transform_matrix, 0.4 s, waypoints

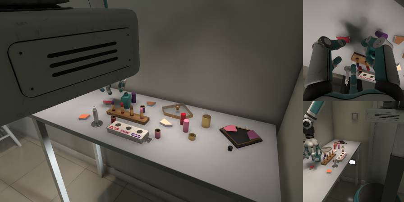R 512 409 95, 0 -1 -100, -32 -95 1, 74, tips 0 -45 147, 43 -14 146, 27 37 147, -26 36 147, -42 -14 146. Base. Camera -13 -269 454, 68 57 -46, 63 -77 -1
matrix: 0.946 -0.323 -0.002 0.512 -0.323 -0.946 -0.006 0.409 0.000 0.007 -1.000 0.095; gripper: 0.074; thumb: 0.000 -0.045 0.147; index: 0.043 -0.014 0.146; middle: 0.027 0.037 0.147; ring: -0.026 0.036 0.147; little: -0.042 -0.014 0.146
base: 0.000 0.000 0.000

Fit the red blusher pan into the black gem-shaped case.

matrix: 0.959 -0.285 0.000 0.503 -0.285 -0.959 -0.003 0.443 0.001 0.003 -1.000 0.054; little: -0.043 -0.014 0.146
base: -0.001 0.000 0.000
